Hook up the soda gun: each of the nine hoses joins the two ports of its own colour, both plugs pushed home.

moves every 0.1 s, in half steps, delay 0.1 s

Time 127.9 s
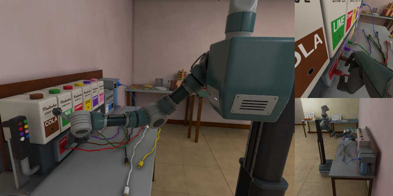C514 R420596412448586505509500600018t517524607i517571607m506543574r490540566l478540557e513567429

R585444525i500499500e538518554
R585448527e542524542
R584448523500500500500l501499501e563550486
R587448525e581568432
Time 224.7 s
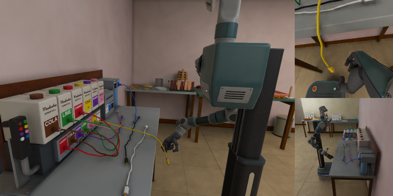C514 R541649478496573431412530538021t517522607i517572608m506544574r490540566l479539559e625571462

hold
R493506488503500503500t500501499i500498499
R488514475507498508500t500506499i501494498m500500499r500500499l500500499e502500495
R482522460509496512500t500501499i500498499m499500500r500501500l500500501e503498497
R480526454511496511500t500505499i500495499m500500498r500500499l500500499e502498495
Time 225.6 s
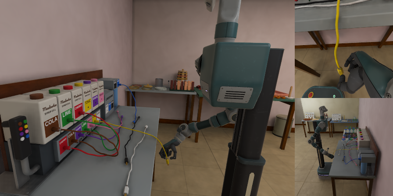C514 R536655466491577437409519537015t517526606i517568607m506544574r490540566l479539560e626571459

hold
hold
hold
R499502498t500505500i500495500
R499504496
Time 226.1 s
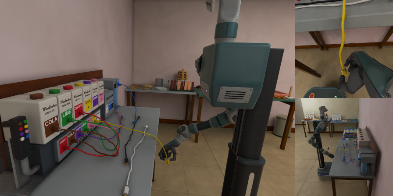C514 R536655465490577437409519537016t517525607i517569608m506544574r490540566l478539560e626571459

R499504496i500495500
Ri501495500
Rt501501500i501495500
Rt501502500i501495500
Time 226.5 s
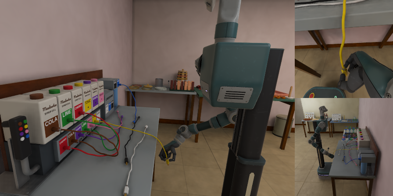C514 R536656464490577437409519537008t517530607i518562608m506544574r490540566l478539560e625571458

Rt500503500i500495500
Rt500503498i500496498r500500499l501500499
Rt501510494i502490493m500500497r500500497l501500498
Rt502518490i504484489l501500497
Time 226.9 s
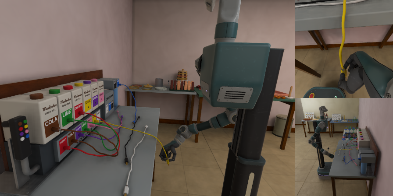C514 R536656464490577437409519537006t518531607i518559608m506544574r490540566l479539559e625571458

Rt502519489i504483489m500500497r500500497
Rt501516492i503485492m500500497r500500497l501500497
Rt500511495i502489495m500500497r500500497
Rt500508496i502491496m500500497r500500497l500500498
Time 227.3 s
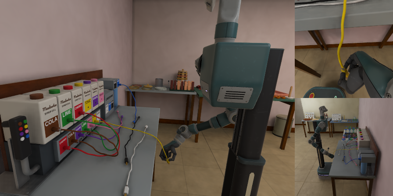C514 R536656464490577437409519537003t519533606i518559607m506544569r490540561l480539555e625571458

Rm500500497r500500497l500500498
Rm500500497l500500498
R500498500502500499500m500500497r500501497l500501498
R501492504506500498500
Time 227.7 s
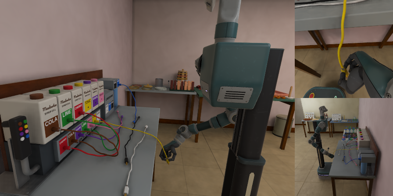C514 R536656464490577437409519537003t519533606i519559608m506544566r491540559l479539553e625571458

R501482508510500498500m500501498l500501499
R503470514516500498500r499501499l500501499e521480511
R505460519524500495500e528474511
R506448526530500495500e530472501
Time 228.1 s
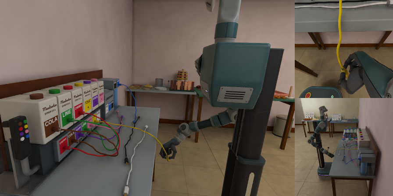C514 R536651467492583445409517539004t519533606i519559608m506545563r490541557l479541552e630567460

R507440529534500493500r500502499l500501499e529472497
R508438531536498493500e528474494
R506438532536498493500t500509495i501490495e522476491
R506438532536500493500t500511494i502488493e521476498
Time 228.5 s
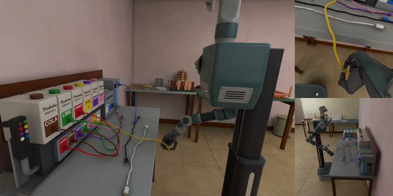C514 R538637476497596471410510542004t518533606i519559608m506545563r490543556l478542551e636562457

R508440531536500493500t500513493i502486492e520476503
R506440532538498494500t500515492i501484491e515484490
R506440532538498494500t502517490i500483489
R500440532536498493500t503518489i502481487e503498486
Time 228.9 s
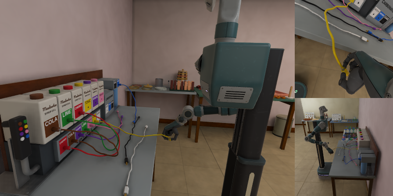C514 R540625483501600495410503543003t517533606i520559608m506545563r490543556l478542551e639558455

R490442534536494493500e498500518
R469446536534488493500e483514539
R450448537531484492500t501517491i504483489m500501499e464534540
R439448536531482492500t501512493i503486492r500501499
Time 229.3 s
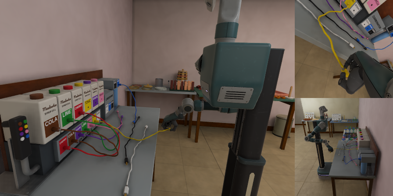C514 R535611493506597524407497536003t518534606i518558608m506545563r490543556l478542551e636561460

R438448535531480492500t500507496i502491495m500501498
R438450535531480492500m500500499
R438450535531480492500
R439450536529480493500m500499501
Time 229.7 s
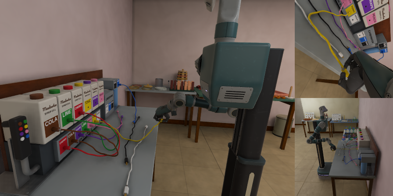C514 R523601501506590544403496522004t518533606i519559608m506546561r490544555l478542550e624568474

R440450534529480493500
R439450532529480493500t500508496i502489494r500499501
R437452525528478494500
R432456507523472493500t500509495
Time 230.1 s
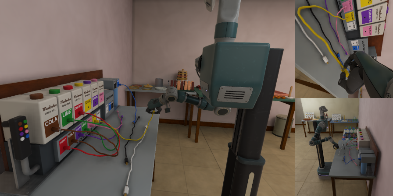C514 R510590510502577564400498506003t518533606i519559608m506545562r490543556l478542551e610569489

R427460489517468494500t500511494i501488493
R427464479514468492500t501513493i501486491
R428466474512466493500t502515492i502484490
R427466472512466493500t502516491i502482489
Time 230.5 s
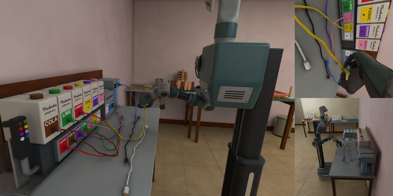C514 R493581508490568573402505482003t517534606i520559608m506545562r490543556l478542551e595566502

R427466472512466493500t502518489i502481487
R426466475512466491500
R426466475512466491500
R428464474512466493500
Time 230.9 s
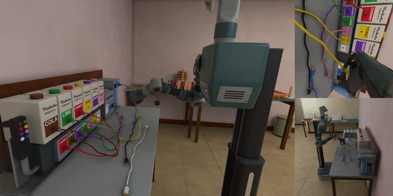C514 R474573503474561575411515456003t518534606i519558608m506545562r490543556l478542551e578561511

R430466474510466494500
R433472472510466492500
R439480470511466489500
R451490467510466487500
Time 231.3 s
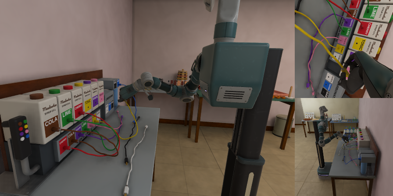C514 R460568498461557572424524439003t518534606i519558608m506545562r490543556l478542551e563556514

R460500464507468484500
R464506462506468483500
R463508461507468484500
R463510461507468484500
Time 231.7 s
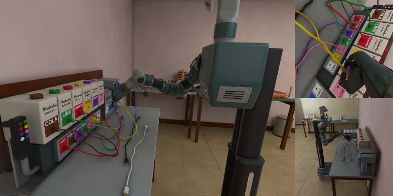C514 R450568490451558565445536425003t518534606i519558608m506545562r490543556l478542551e552554513

R466510462506468483500
R466508462506468483500
R464508462507468484500
R458510463506470483500
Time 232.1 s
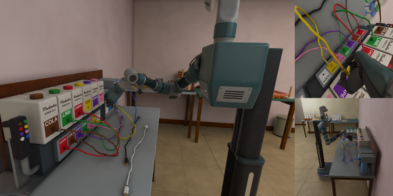C514 R441571481443562554472547416003t518534606i519558608m506545562r490543556l478542551e541552510

R450514464505472481500
R444518472504480481500
R442520484500490483500
R453518490499498485500
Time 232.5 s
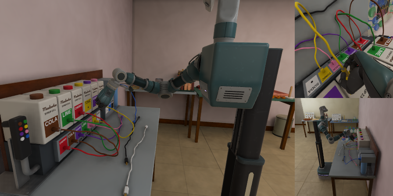C514 R428576475445569547492552415003t518534606i519558608m506545562r490543556l478542551e526549501

R467512493499500492500
hold
R499498498
hold
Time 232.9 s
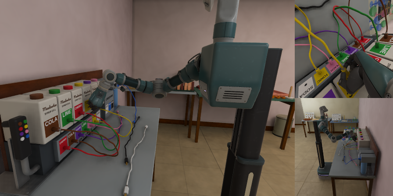C514 R424577474447571546494552415003t518534606i519558608m506545562r490543556l478542551e522548498

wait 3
R503498497
hold
R503498497499500498500
hold
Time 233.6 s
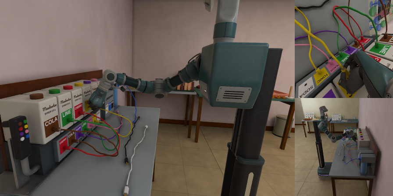C514 R424577474447571546495551414003t518534606i519558608m506545562r490543556l478542551e521548498

hold
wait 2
R500500500
R496502501501502497500
R494500502
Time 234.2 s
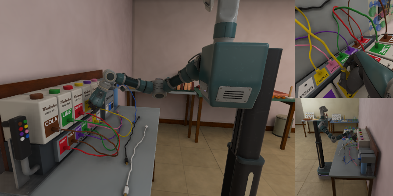C514 R424578475448572546495551414003t518534606i519558608m506545562r490543556l478542551e521548498

R491498499
R491498499
R493498498501498504500
R495494498502494510500
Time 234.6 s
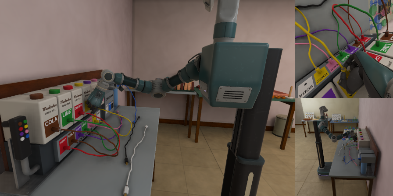C514 R422578475449572547495552415003t518534606i519558608m506545562r490543556l478542551e519547497

R497492497501490515500
R494490496502490516500
R492490497503490518500
R492490497503490520500
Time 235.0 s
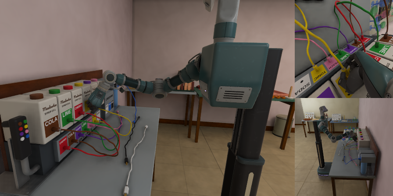C514 R420577475437565544495553415003t519534606i519559608m506545562r490543556l478542551e523549499

R491490499502490521500
R494492500501488519500
R496490500501492515500
hold
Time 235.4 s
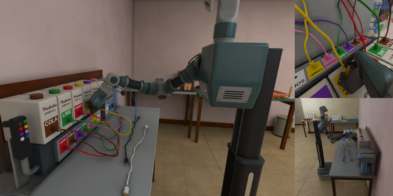C514 R419577475428557540495553415003t520534606i519559608m506545562r490543556l478542551e527551501

hold
hold
hold
R489488500501498504500
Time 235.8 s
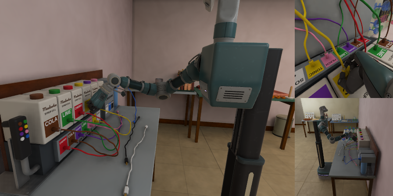C514 R419577475427556539495553415003t520533606i519559608m506545562r490543556l478542551e527551501

R485488499
R483488500500500506500t498518490i504480486
R479488502
R478488504500498504500
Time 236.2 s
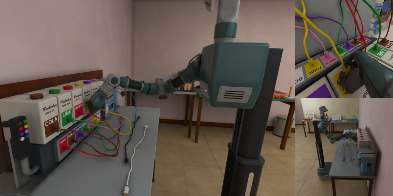C514 R418576475426555539495554416003t522534606i519559608m506545562r490543556l478542551e526551500

R482488503
Rt499518490i504481488
hold
hold
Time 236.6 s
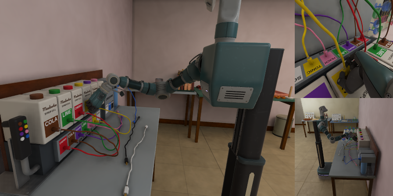C514 R417576475425555538496554416003t522534605i518559608m506545562r490543556l478542551e526551500

hold
R486490503t499517492i504481488
R496494501t499508496i502490495
R504500500t500499500i500499500
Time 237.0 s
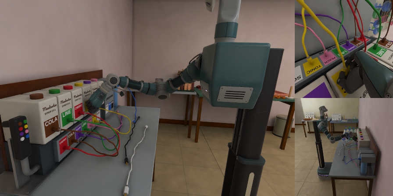C514 R417576475425554538496554416003t523534605i519559608m506545562r490543556l478542551e526551500

R506502500i500501500
R507500497t500498501i500502500
R522488490500502500500t500497500i500502500e510508503
R541474484500504500500t500496500i499503499
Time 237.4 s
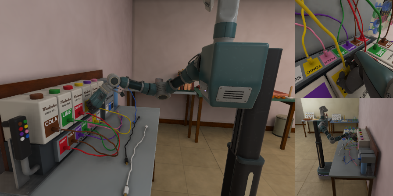C514 R418575474425554538495553416007t522531605i518561608m506545562r490543556l478542551e528552501

R556466496494512502500t498492501i499508499m500499505r500498503l500499501
R560464516491522504500t496495501i499507500m500498507r500498507l501498505
R552474536490528506500t496497501m500498507l500499504
R540482547488532507500m500500506r500500503l501499506
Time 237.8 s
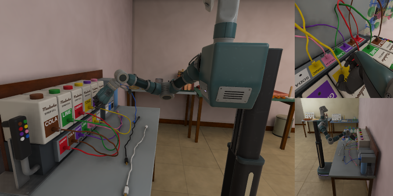C514 R431569478429554546481548414016t519525606i517569608m506543569r490541562l478540554e537552507

R534486549485532506500t498500500m500501505r500500502
R534488549485532506500t499500500r500500502l501499504
R531496552487532505500l500500502
R525508555487534505500r500500502l500500501
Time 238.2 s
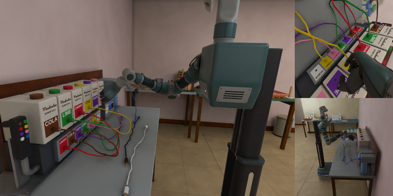C514 R438567490440557555459537417016t517525606i517569608m506544574r490541564l479539559e546553512

R518522557488534507500
R514534559488532507500
R512538560488532507500e531522492
R510540560488532507500
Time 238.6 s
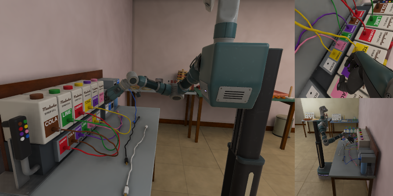C514 R441574504452561563438527427016t517525606i517569608m506544574r490541566l479539559e554556512

R510540558487532505500
R510538560485532506500
R512538560486532508500
R512540560488534507500
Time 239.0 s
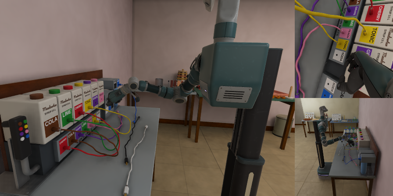C514 R444584519466567566418515444016t517525606i517569608m506544574r490541566l479539559e558560510

R510540560488534507500
R510538560488532507500
R511540562487532505500
R513540566487532505500
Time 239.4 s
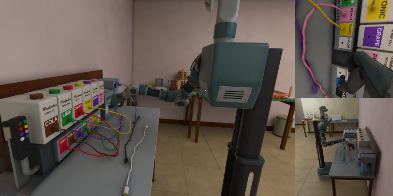C514 R446592532479572566408507462016t517525606i517569608m506544574r490541566l479539559e559564506

R517542573490530506500
R524540579491526505500
R523536570491520505500
R520528559493516505500
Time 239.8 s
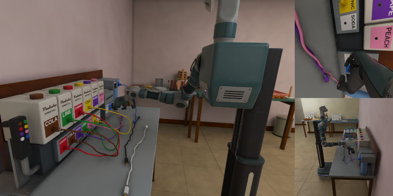C514 R451602548488577563402501481016t517525606i517569608m506544574r490541566l479539559e559565505

R516520541496512501500
R511512528498508501500
R505504513
hold
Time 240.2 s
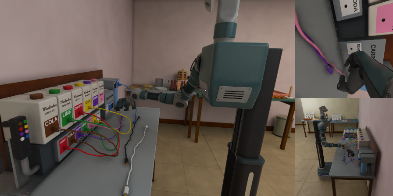C514 R453605556492578562401500487016t517525606i517569608m506544574r490541566l479539559e559565505

R503498497
hold
R501500497
R502510499500502500500
R503524501498504501500
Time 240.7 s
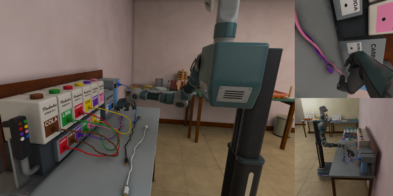C514 R453606556492578562401500487016t517525606i517569608m506544574r490541566l479539559e558565505

R503538501498506501500
R501544502498506501500
R503540501498504501500
R503532501
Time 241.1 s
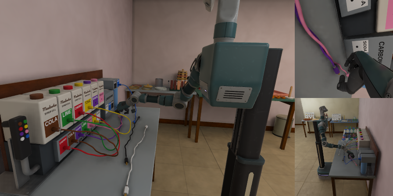C514 R453615556494579561400499491016t517525606i517569608m506544574r490541566l479539559e556567502

R502522499500502500500
R504512499
R507504497
R512500498
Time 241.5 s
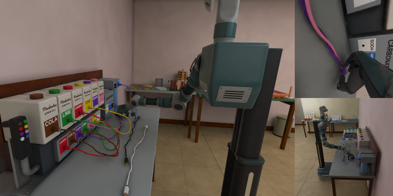C514 R454619557495579561400499492017t517525606i517569608m506544574r490541566l479539559e556568501

R515498499e508504499
R517500500
R510504498
R504506499
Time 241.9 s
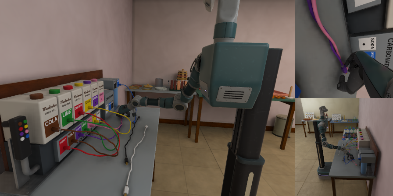C514 R456620557495579560400499492017t517525606i517569608m506544574r490541566l479539559e558569501

hold
hold
hold
R503506497t500504500i500496500
R503508497t500505500
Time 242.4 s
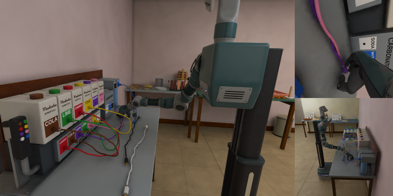C514 R456620557494579561400498492015t517526606i517569607m506544574r490541566l479539559e558569500

Ri500495500
hold
Rt500501500i501495500
Rt500501500i500499500
Rt500502500i500500499
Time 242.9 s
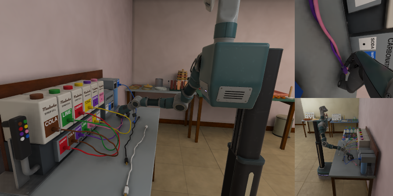C514 R456620557494579561400498493009t517532606i517568607m506544574r490541566l479539559e558569500

Rt500503500i500500499
Ri500500501
Rt500502500i500500501
hold
Rt500501500
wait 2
Rt501501498i501495498m500500499r500500499l500500499
Rt501509495i502488495m500500497r500500497l500500497
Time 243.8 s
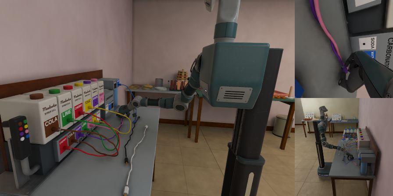C514 R456620557494579561400498492007t518534606i517568607m506544574r490541565l479539559e558569500

Rt502515491i504482491
Rt502515492i504483492m500500497r500500497l501500497
Ri503483492m500500497r500500497l501501498
Rm500500497l501501498
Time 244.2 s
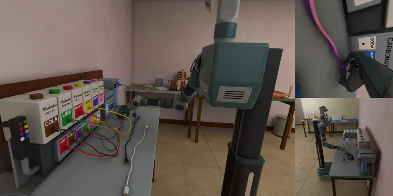C514 R456619558494579561400498493001t518538604i522565607m506544570r491541561l479540556e558569501

Rt502514492i499482491m500500497r499500497l500500498
Rt502515491m500500497l500500498
Rt502516490m500500497r500501497l500500498
hold
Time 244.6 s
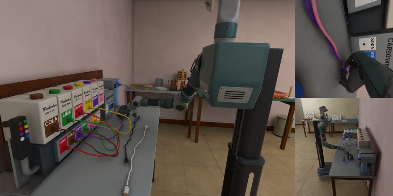C514 R456620557494579561400498492002t518537605i518564606m506544566r490541558l479540553e558569500

R506504500m500501497r500501498l500501498
R506494500
R500478496501500497500
R485462484506498500500t502517489i503482490r500501499l500501499
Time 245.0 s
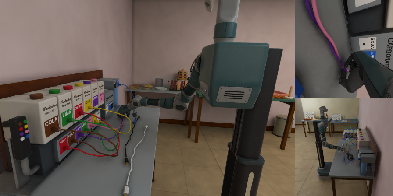C514 R456618557495579560400500492002t518537605i518564607m506545563r490542556l478541551e558569501

R469460469513498499500
R455480455516498498500
R453504456515498501500
R469526469511498500500
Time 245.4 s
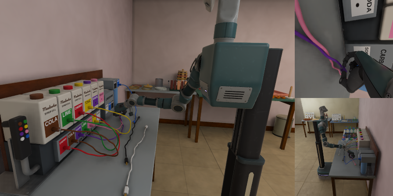C514 R447614550494573568400501491001t517538605i524563608m506545563r490542556l478542550e552571496

R488534485506498500500
R498528494
R501518497
hold
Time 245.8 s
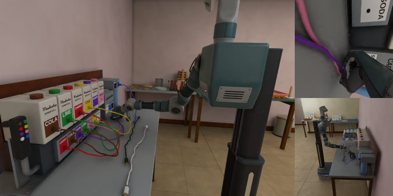C514 R445619548493571570401501490001t516538605i524563608m506545563r490542556l478542550e549572493

hold
hold
R502500499500500500500
hold
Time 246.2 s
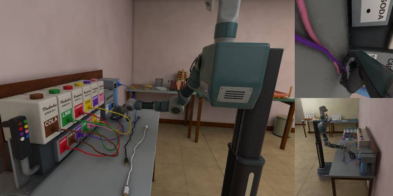C514 R445619548493571570401501490001t516538605i524563608m506545563r490542556l478542550e549572493

hold
hold
R501500497
R501498497
